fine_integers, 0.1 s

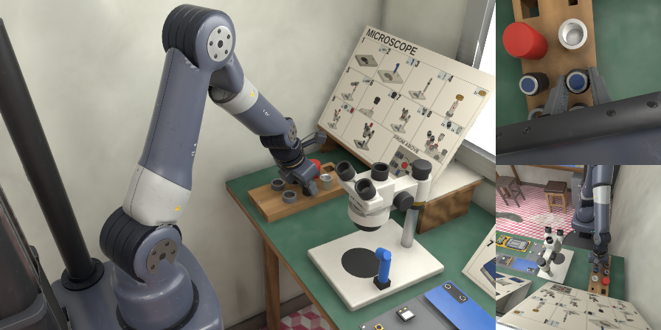R 517 156 46, 42 7 -90, 16 -99 0, 30. Base. Camera -2 -611 766, 34 75 -57, 89 -45 -6
51728,15618,4649,-30224,-2401,-6768,3048,0,0,0

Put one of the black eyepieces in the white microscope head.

51725,15537,6659,-30207,-2392,-6788,0,1,4,2
